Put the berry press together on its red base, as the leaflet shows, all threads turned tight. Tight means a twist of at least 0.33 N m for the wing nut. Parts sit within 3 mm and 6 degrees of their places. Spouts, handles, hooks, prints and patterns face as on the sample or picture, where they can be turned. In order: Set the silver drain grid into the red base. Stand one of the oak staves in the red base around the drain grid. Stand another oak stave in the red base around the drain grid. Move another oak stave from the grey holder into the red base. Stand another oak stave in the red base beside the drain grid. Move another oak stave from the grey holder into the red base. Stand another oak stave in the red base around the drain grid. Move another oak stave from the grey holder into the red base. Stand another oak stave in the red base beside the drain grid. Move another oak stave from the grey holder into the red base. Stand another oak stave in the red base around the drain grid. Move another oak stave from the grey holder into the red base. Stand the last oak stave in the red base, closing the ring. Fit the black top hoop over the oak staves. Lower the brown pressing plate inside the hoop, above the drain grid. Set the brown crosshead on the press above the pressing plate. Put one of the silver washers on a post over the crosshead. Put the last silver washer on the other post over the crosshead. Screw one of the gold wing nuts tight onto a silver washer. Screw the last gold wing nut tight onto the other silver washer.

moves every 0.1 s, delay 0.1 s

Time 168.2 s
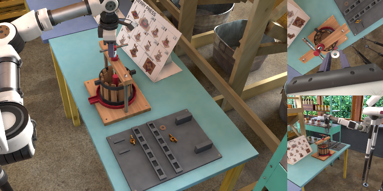C547 R472703507501600499502499400026e393664469

R484501554
R484507554
R485512553
R486517551501500500500
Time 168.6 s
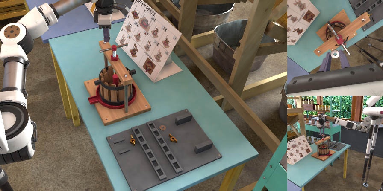C547 R466704530501600499502499400026e402667471

R489528542
R492536530
R496535516
R499526506
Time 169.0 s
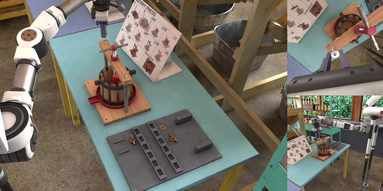C547 R462715545501600499502499400026e409674473

R500514501
hold
hold
hold
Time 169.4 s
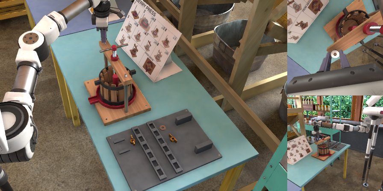C547 R462720546501600500503500400026e409675474

hold
R501504500
R501507500
R500509500
R500508500
R500508500
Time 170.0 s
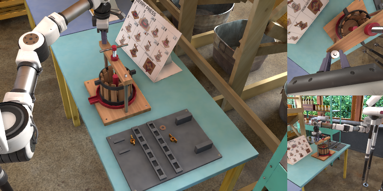C547 R462723546501600500502500400026e408677474

R500507500
R500505500
hold
hold
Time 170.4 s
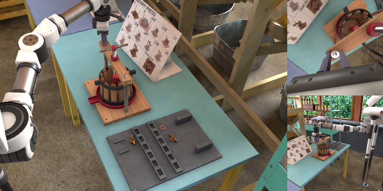C547 R462725546501600500503500400026e408678474

R500502500500500500510
R500502500500500500508
hold
hold
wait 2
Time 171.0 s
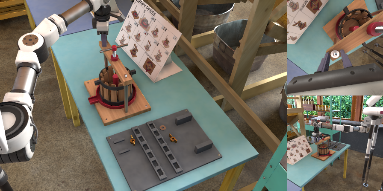C547 R462725546501600500503500400034e408678474

R500497500
R500486500
R503471498
R506458493
R514457484
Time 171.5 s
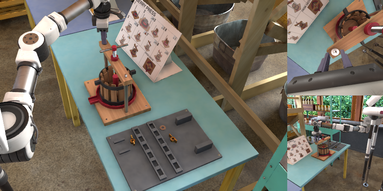C547 R463717545501600500503500400034e410673473

R524462474
R532473466
R537484460500501500500
R539493458
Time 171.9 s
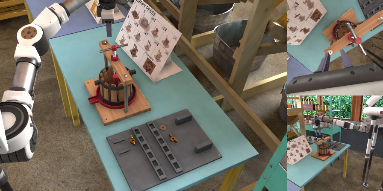C547 R473703534501600501502500400034e410666471

R540497457
R540501457
R539506457
R539511458
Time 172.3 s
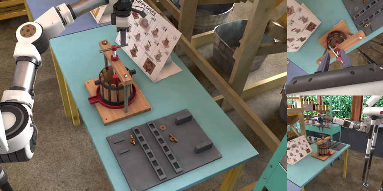C547 R489703515501600501502501400034e412664471

R538517460
R537522461
R535527462
R534531464
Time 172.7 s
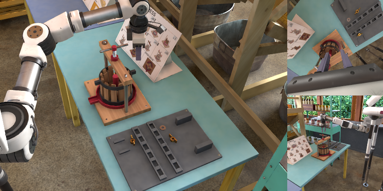C547 R504710498501600500502500400034e419667471

R533533465
R532534465
R531536466
R529539469
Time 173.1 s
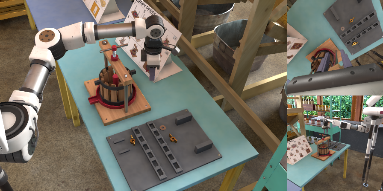C547 R517724483501600500502500400034e428673471

R526544473
R521548477
R516552482
R511555488
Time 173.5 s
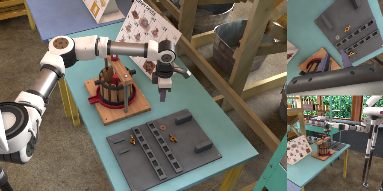C547 R526743472500600500502500400034e436682471

R506557494
R502557498
R500555500
R500547500e504528498
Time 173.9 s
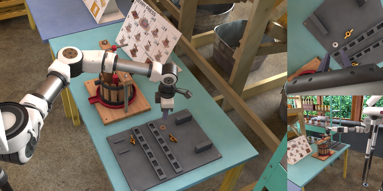C547 R529766469501600500502500400034e439694471

R500535500
R500521500
R500509500
R500501500
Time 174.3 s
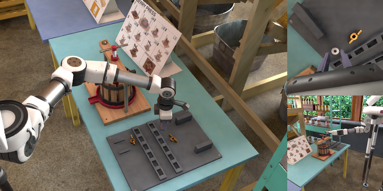C547 R529779469501600500502500400034e440700470

hold
hold
R500505500
R500510500
R500512500
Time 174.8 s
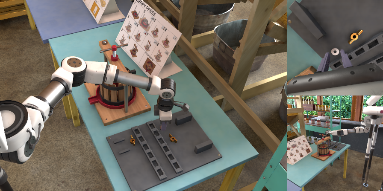C547 R529780469501600500502500400034e440701470

R500510501
R500507500
R500503500
R500501500500501500492
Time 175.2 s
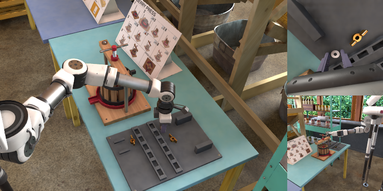C547 R529784469501600500502500400034e440702469

hold
R500501500500500500500
hold
hold
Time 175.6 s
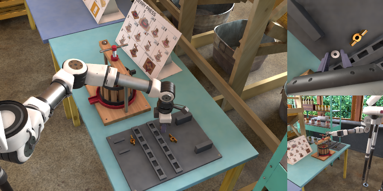C547 R529784470501600500502500400026e440702469

hold
R500501500500504500500
R500501500500521500500
R500501500500537500500
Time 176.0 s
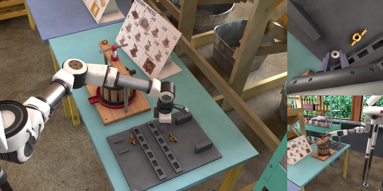C547 R528784469501600500490500400026e440702469

R500501500500530500500
R500501500500513500500
hold
R500501500500500500496
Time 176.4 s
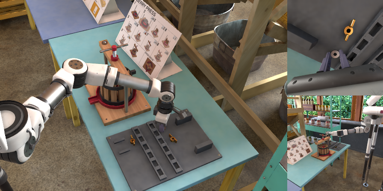C547 R529784469501600499464500407026e440702469

hold
hold
hold
hold
hold
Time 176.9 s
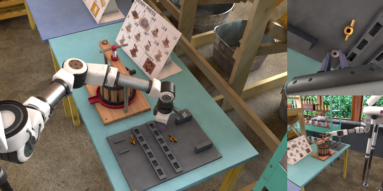C547 R529784469501600499464500407025e440702469

R500490500
R499476500500500500496
R496460502500500500509
R492450504
R487446506
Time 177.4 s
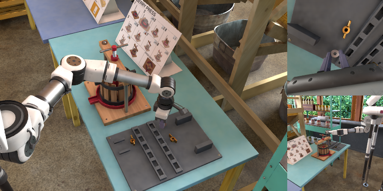C547 R527772470501600500464500407025e437694471

R482447509
R477449511
R473450513
R470452514
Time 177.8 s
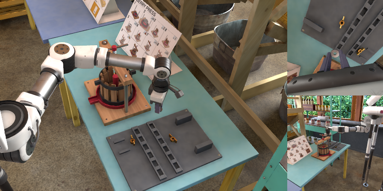C547 R520750474501600500464500407025e427682473

R469453515
R469454515e470480499
R469454515e471482498
R467456516
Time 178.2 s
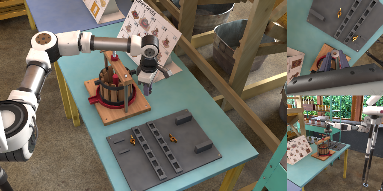C547 R507731480501600500464500407025e414673473

R464460517
R461472519
R461486519500501500500
R474503513
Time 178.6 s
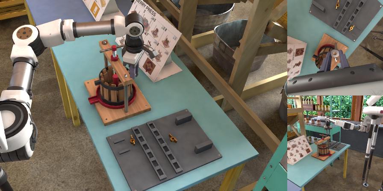C547 R492717488501600500464500407025e401668472

R489515505
R499514501
R501506500
hold
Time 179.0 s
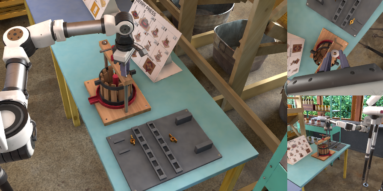C547 R488720491501600500463500407025e398670472

hold
R499504500
R498507501500499500500
R498508501
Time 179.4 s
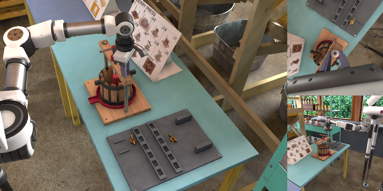C547 R487721491501600500463500407025e398671472

R499508500
R500509500
R500508500
R500505500
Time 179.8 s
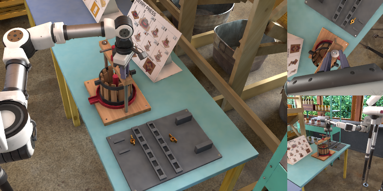C547 R487725491501600500464500407025e397672472

R500502500
hold
hold
R500502500500500500510
R500502500500500500508
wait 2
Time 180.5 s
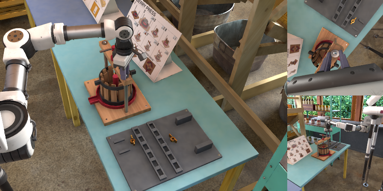C547 R487725491501600500464500407025e398672472

hold
hold
R501496500
R501486499
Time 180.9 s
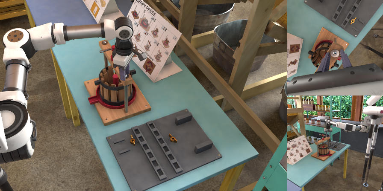C547 R487725491501600500464500407033e398672472

R502478492500496500527
R505478478500489500500
R508486465500484500500
R510495458500481500500
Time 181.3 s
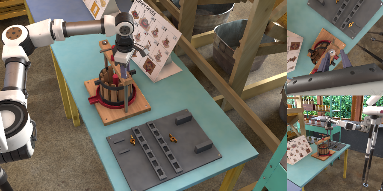C547 R488717483501600500476500403033e398667471

R510510457499481500500
R510525459499481500500
R509538463499482500500
R508546468500484500500
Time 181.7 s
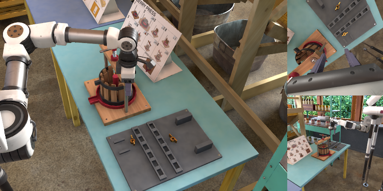C547 R492726466501600499503499400060e401666471

R507551472500486500500
R506553475500486500500
R505554477500487500500
R505554481500489500500
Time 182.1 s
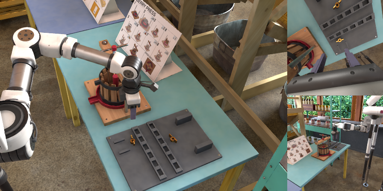C547 R494748455500600500523500403060e406674474

R504555485500491499500
R502554490500493499500
R501547494500495500500
R501535498
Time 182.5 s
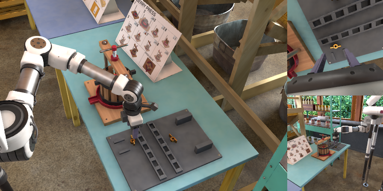C547 R495769450500600500534500406060e412684475

R500521500
R500509500
hold
hold
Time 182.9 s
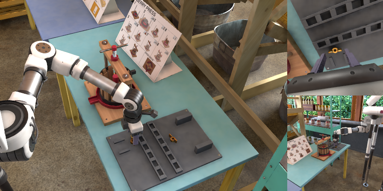C547 R495775450500600500534500406060e413687475

hold
R499505501500502500500
R499510501500503500500
R500513501500503500500
R501512500
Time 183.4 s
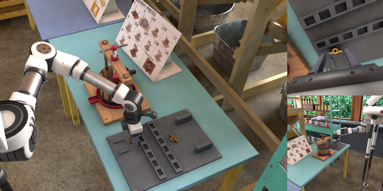C547 R495778450500600500531500405060e413689475

R500508499
hold
R500500500
R500500501500500499460
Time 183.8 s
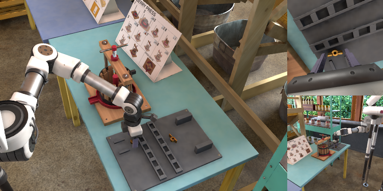C547 R495780450500600500531500405060e413690475

R500500501500500500460
R500500500500500500460
hold
R500500500500500500460
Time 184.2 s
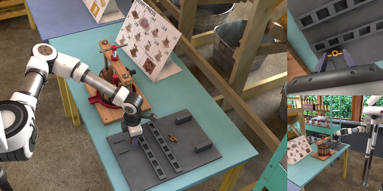C547 R495780450501600500531500405047e413690475

R500500500500500500490
R500500500500500500490
R500500500500500500490
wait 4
R500488500
R500475500
R500460500500499500500e493480499
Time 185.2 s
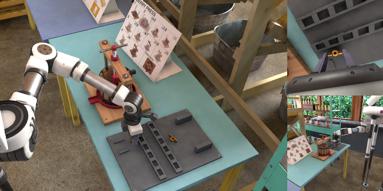C547 R495776450501600500531500405047e412687475

R500451500e492476498
R500445500e492473497
R500443500500499500500
R499443503
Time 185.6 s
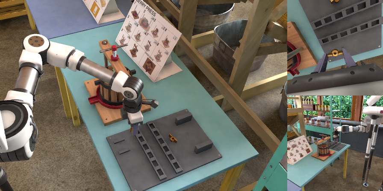C547 R495754450501600500532500405047e409676474

R497443507500498500500
R495446514499497500500
R492449521499496501500
R489455530500496501500
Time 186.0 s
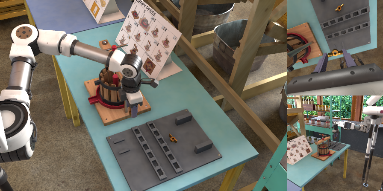C547 R493731456501600499536499407047e403666471

R486460538500495500500
R484467544500494500500
R482473547500493500500
R481476548501493500500
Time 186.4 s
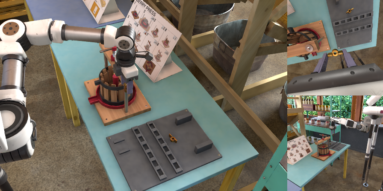C547 R487717473501600499543499410047e396661469

R481476549501493500500
R482476549500494500500
R481477550500494500500
R481477549501493500500
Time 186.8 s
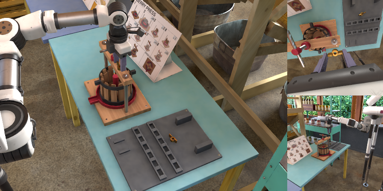C547 R480707493501600499551499414047e393659468

R481477549501493501500
R481480550500493501500
R481486552500493500500
R481497553501493500500
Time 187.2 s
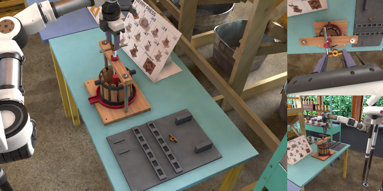C547 R473698515501600499560499420047e397658468

R480506552501493500500
R481516551501493500500
R482523549501493500500
R484530544501494501500
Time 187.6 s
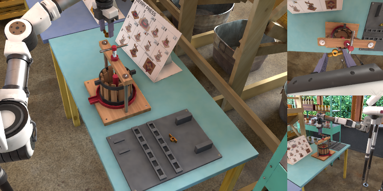C547 R466703536502600499567498426047e405663471

R487532536501495501500
R493531522
R498525509
R500515502
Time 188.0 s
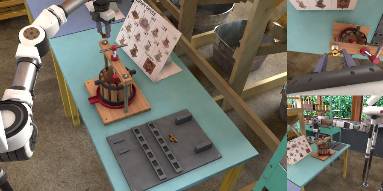C547 R462715546501600500571499429047e410670473

hold
hold
hold
R500503499500499499500
R500506499
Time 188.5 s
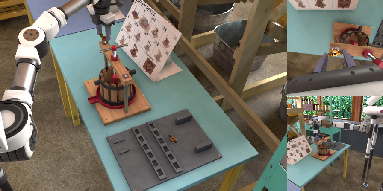C547 R462717546501600500571500429047e409671473

R500507500500499500500
R501506500500502500500
R501504500500516500500
R500503500501533500500
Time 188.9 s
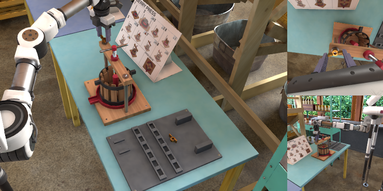C547 R462719546502600500569499428047e408672473

R500502500500546500500
R500502500500553500500
R500502500501556500500
R500502500501555501500
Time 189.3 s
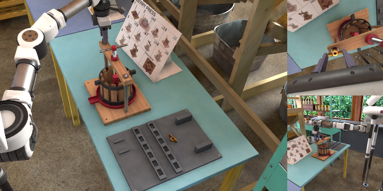C547 R462719546502600500510500401047e408673473

R500502500501551501500
R500502500501543500500
R500502500501526500500
R500502500501511500500
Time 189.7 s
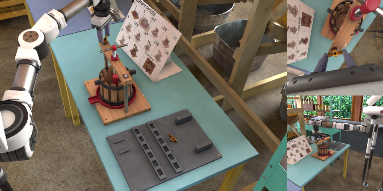C547 R462719546501600500447500415047e409673474

hold
hold
R500502500501500500514
hold
hold
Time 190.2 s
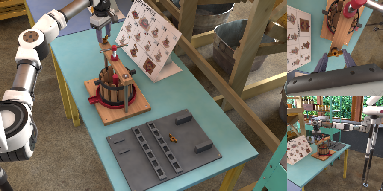C547 R462719546501600500443500418047e409673474

hold
hold
hold
R499499501
